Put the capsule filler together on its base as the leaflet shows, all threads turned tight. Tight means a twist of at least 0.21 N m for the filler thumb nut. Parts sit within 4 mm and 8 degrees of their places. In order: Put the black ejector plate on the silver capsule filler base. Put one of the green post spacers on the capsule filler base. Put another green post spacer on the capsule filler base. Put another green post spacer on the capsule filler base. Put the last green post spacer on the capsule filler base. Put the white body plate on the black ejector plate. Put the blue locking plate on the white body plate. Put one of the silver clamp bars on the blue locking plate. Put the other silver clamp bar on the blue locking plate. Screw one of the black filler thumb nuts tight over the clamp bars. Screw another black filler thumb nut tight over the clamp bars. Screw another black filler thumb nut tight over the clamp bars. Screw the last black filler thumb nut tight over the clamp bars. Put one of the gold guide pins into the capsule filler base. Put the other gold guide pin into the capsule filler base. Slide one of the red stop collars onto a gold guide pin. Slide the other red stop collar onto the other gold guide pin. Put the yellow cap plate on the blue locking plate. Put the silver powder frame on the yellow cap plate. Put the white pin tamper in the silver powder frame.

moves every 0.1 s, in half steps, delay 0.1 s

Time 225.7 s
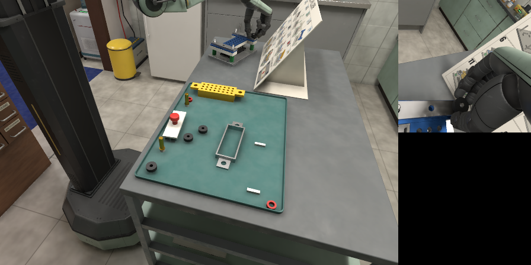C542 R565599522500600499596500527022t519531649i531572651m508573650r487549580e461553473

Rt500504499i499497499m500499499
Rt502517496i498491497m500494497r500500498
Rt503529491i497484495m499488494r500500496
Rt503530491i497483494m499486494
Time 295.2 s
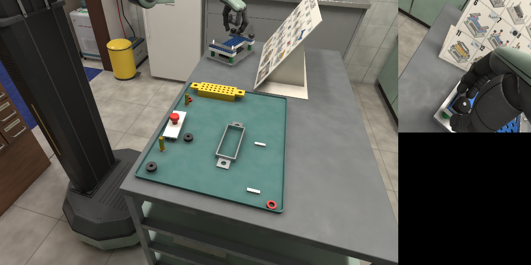C542 R543599537501600500588500452038t520528648i530584650m508586650r487548579e452551489

R498496493500506502500
Rm500499500
R500498498
hold
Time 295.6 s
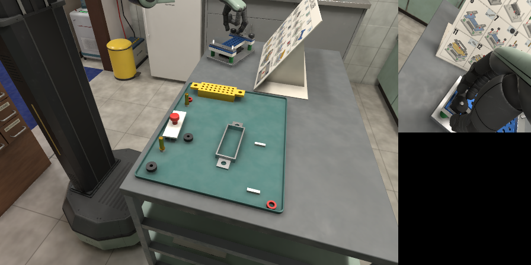C542 R543599536500600500586500450037t520528648i530584650m508584650r487548579e452551489

hold
R500498500
R500490500e500490500
R500474500e500474500
R500458500e500462500
R500452500e500460500
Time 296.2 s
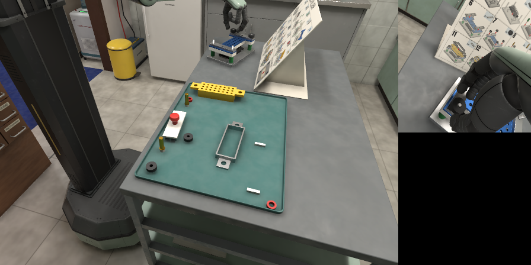C542 R543596536500600500587500450037t520528648i530584650m508584650r487548579e452548489

R500456500e500462500
R500468500e498464500
R500484500e499474498
Re499490498
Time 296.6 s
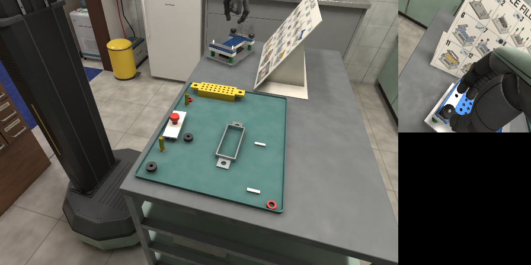C542 R543587536500600500587500450037t520528648i530584650m508584650r487548579e452540490

hold
hold
hold
R496496485500494498500t500499500i500501500m500501500
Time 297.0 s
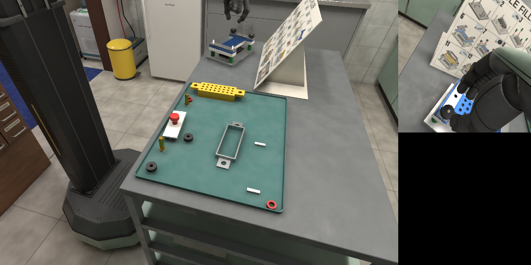C542 R543586536500600500587500450037t520528648i530584650m508584650r487548579e452538489

R490494467500486498500
R481496442500482498500
R474494420500480500500
R470496404500476500500
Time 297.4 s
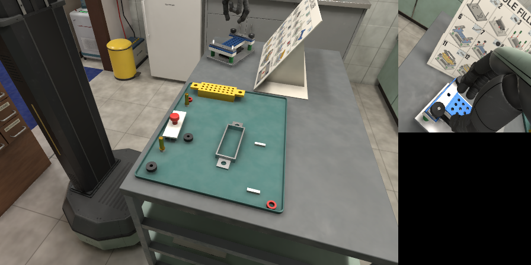C542 R541586529501600500591499458038t519527648i530584650m508585650r487548579e447544482

R468496395500474500500
R468496394500476502500
R468496394500476502500
R468498394500476502500
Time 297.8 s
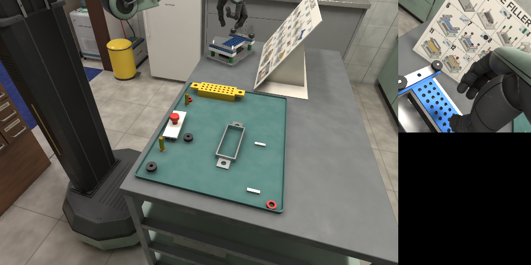C542 R534584507501600500597499475039t519527648i530585650m508585650r487548579e435554465

R468500394500476500500
R468500394500476500500
R466500393498476500500
R468502395498474501500
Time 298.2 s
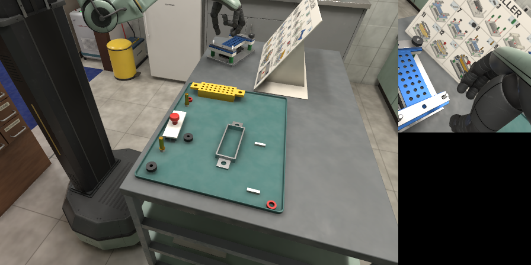C542 R527584484501600501600499494039t519527648i530585650m508585650r487548579e422559452

R468504395500474502500
R469504398500476500500
R470506402498478500500
R472508405498478501500
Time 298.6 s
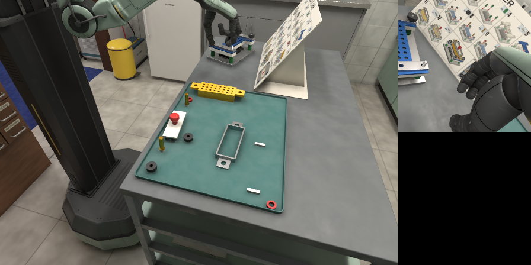C542 R520584461501600501599499514039t519527648i530585650m508585650r487548579e411561446

R472508405498478501500
R472508403498478501500
R472510405498478501500
R470512402500478502500
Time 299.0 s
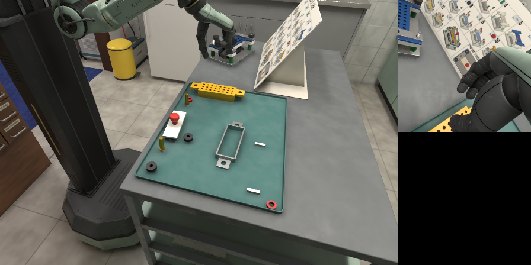C542 R514586440501600501595499531039t519527648i530585650m508585650r487548579e409561445

R469514398500476502500
R470514394498476501500
R470514394498476501500
R470516396497476503500
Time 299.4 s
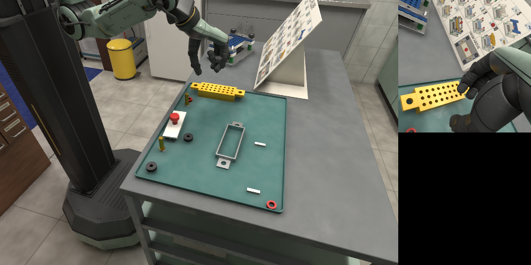C542 R507589417501600501588498547039t519527648i530585650m508585650r487548579e413560441

R470518396497474503500
R470518394499474504500
R470518396499476504500
R472518403498478501500
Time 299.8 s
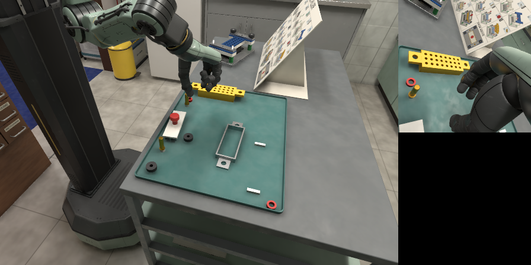C542 R500592394501600501577499563039t519527648i530585650m508585650r487548579e421558430

R477516418498480501500
R482518438497484503500
R489522460497490503500
R495520480
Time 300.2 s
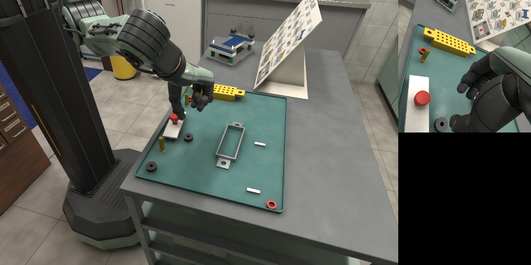C542 R494596376501600501567499574039t519527648i530585650m508585650r487548579e427554417

hold
hold
R500500500
hold
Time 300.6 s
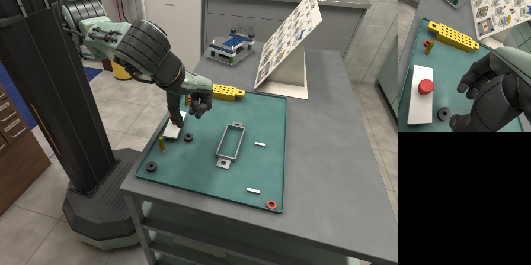C542 R493599374500600500566500575039t519527648i530585650m508585650r487548579e427554416

R500506500
R500520500
R500536500
R500550502
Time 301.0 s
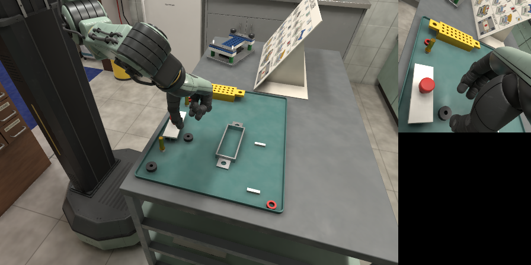C542 R493601373500600500566500575039t519527648i530585650m508585650r487548579e427554416

R500556502
R500550500
R500540500
R500528500
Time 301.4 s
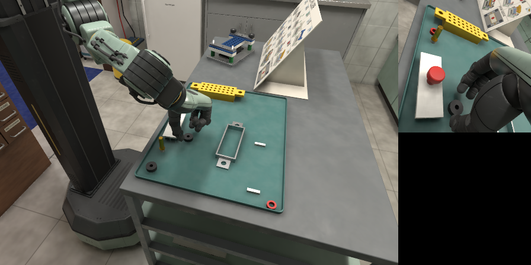C542 R493612374500600500566500575039t519527648i530585650m508585650r487548579e427554416

R500516500
R500506500
hold
hold
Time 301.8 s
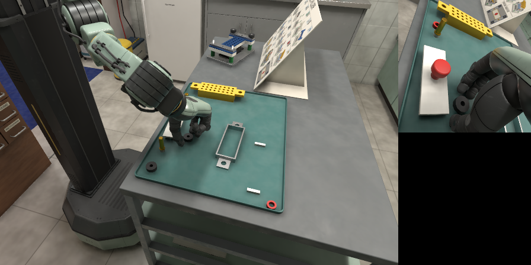C542 R493616374500600500566500575038t520527648i530585650m508585650r487548579e427554416

Rt500502500i500498500m500497500
Rt500504500i500496500m500496500
Rm500496500
Rt500504500i500496500m500495500
Rt500504500i500496500m500495500
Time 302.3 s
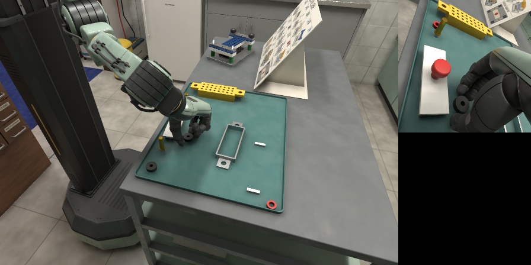C542 R493616373500600500566500575033t520529648i530581650m508581650r487548579e427554416

Ri500496500
Rt500504500i500496500m500495500
Rt500505500i500496500m500495500
Ri500496500
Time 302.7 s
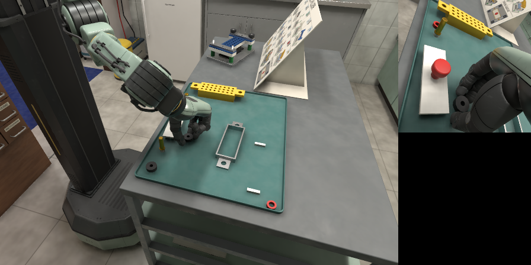C542 R493616373500600499566501575025t520532649i530577650m508575650r487548579e427554416

Rt500505500i500496500m500495500
R501504502t500501500i500495500m500495500
Rt500504499i500499500m500499500
Rt500508498i500499499m499499499r500500498
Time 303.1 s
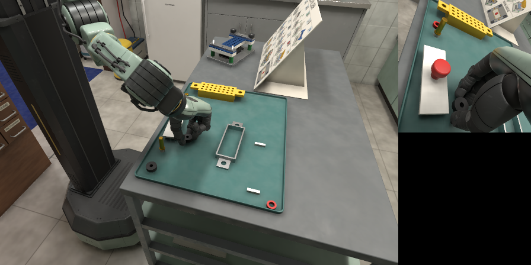C542 R493616373500600499566501575021t520532649i531573650m509571650r487548579e427554417

Rt500513497i499498499m499498498r500500496
R500498502i499497499
R501484502i499495499m500496498r500500496
R504470507t501510498m500495498r500500497
R508462518500498500500t501506499i500495499m500496499r500500497
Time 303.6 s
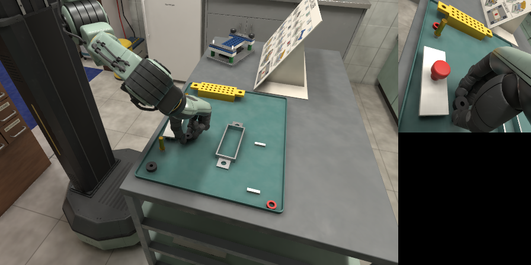C542 R493615374500600500566500575019t519535648i530575650m508572650r487548575e427554417

R511462538502496500500r500501497
R521466559502494500500t501508498r500501497
R527472574500494500500r500501497
R533472586500492500500t501509498m500496498r500501497
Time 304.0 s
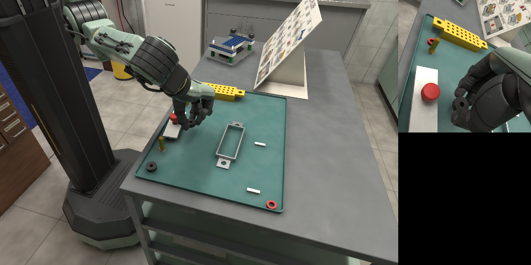C542 R496607382500600500564500577019t520535649i531574650m508572650r487549571e426555421

R535472593502492500500t501510498i499495498
R535470595502492500500i499494498m500495498r500501498
R535472595502492499500r500502499
R535474593502492499500t501511497
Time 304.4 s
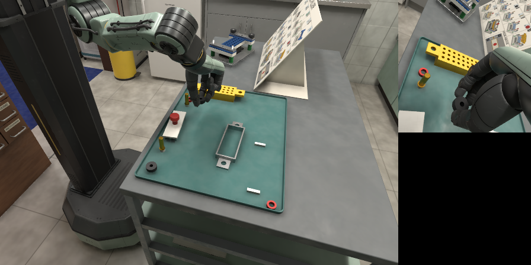C542 R504600401499600499559501581019t520535649i531574650m508571650r487550568e426557429

R535478595502492500500
R537478595502492499500
R538480598502492499500
R536482597502492499500
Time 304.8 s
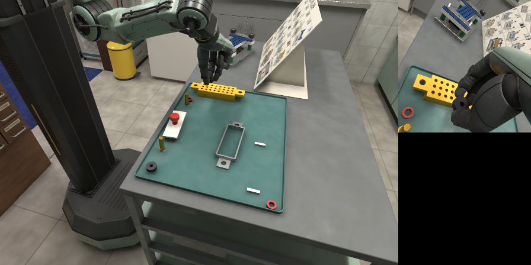C542 R512595422499600499554501584018t520535649i531574650m508571650r487552568e427558434

R537484595502492499500
R539486596502492499500
R538488598502492499500
R538490598502492499500
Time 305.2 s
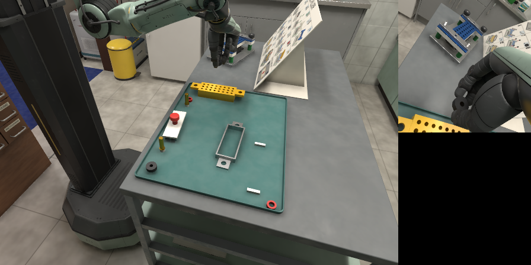C542 R520591444499600499548501588018t520535649i531574650m508571650r487552568e431557438

R538492598500490498500
R538496598500490498500
R538496598502492499500
R537498595502492500500
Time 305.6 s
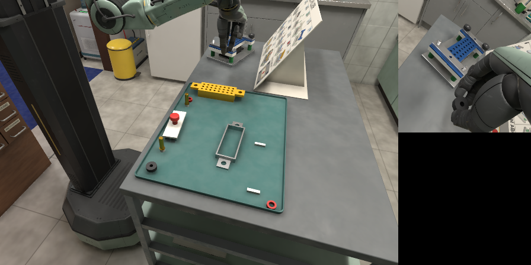C542 R528590466500600499542501591018t520535649i531574650m508571650r487552568e438556443

R535500587502494499500
R530504573502494499500
R521510557
R516516537500498498500
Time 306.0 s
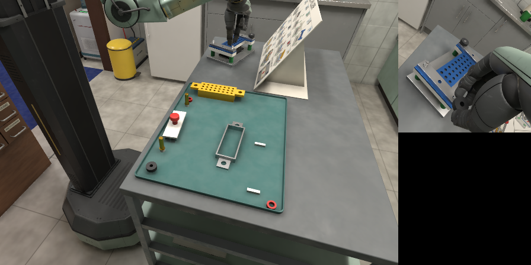C542 R535590485499600499537501593018t520535649i531574650m508571650r487552568e446553449

R508516518500498498500
R505508505
hold
hold
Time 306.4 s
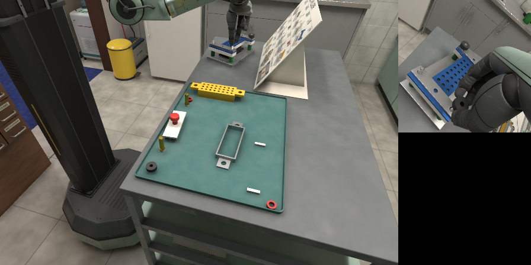C542 R537593490499600499536501593018t520535649i531574650m508571650r487552568e447552451

hold
R501502502
R501506504
R501506502
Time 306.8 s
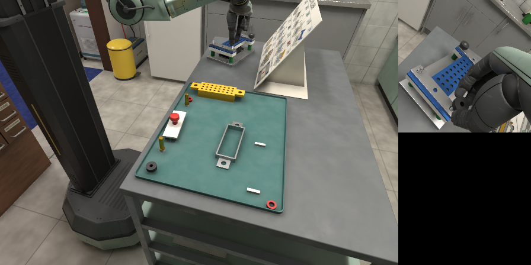C542 R537593490500600500536500593018t520535649i531574650m508571650r487552568e447552451

R502506500
R500508500
R500508500
R500508500
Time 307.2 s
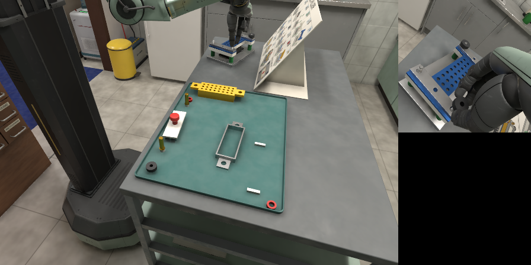C542 R537595491500600500536500593018t520535649i531574650m508571650r487552568e447552451

R500508500
R498508500
R500506500
R500506500
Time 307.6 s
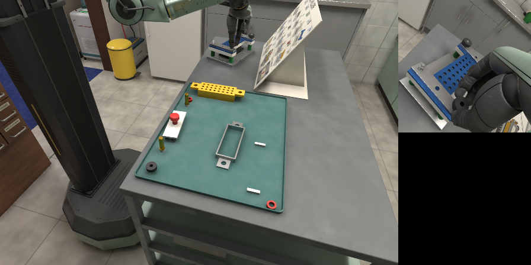C542 R537597491500600500536500593018t520535649i531574650m508571650r487552568e447552451

R500508500
hold
hold
Rt501509498i498495498m500496498
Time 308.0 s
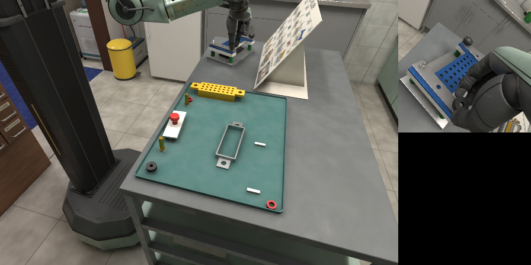C542 R537598491500600500536500593019t520535649i531574650m508571650r487552568e447552451

Rt501507499i499496499m500497499
Rt501505499i499497499m500498499
R499500498t500502500i500499500m500499500
R497500497502500500500t500500499i501500500m500501500
Ri501500500
R500498498t500499500i500501500m500501500
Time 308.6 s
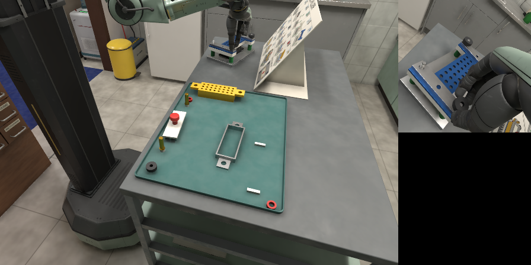C542 R537598490500600500536500593021t520534649i531575650m508573650r487552568e447552450

R520496501505500497500t500499500
R534496504507500496500t500497500i499503499m500503499
R492496517505500497500t500496500i500505500m500506500r500499503
R441500525m500507500r500499506
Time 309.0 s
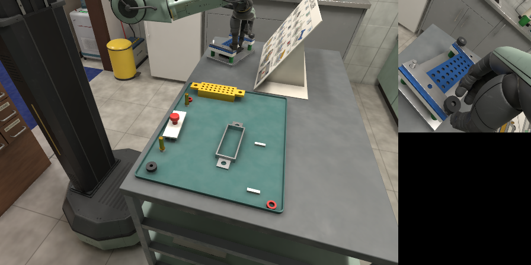C542 R541597491502600504536496593026t519531649i531577650m508574650r487552568e449551450

R435502505r500499506
R468498478r500499507
R527500463t501503500r500499505
R572504466501500502500t500503500r500498505
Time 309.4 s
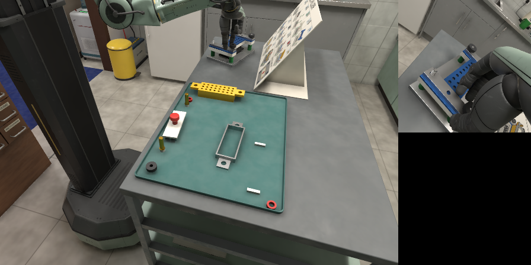C542 R532597490503600504536495593034t520528649i531580650m509583651r487550576e440555449

R568502492t500503500
R530500522r500499502
R468498538
R426496534
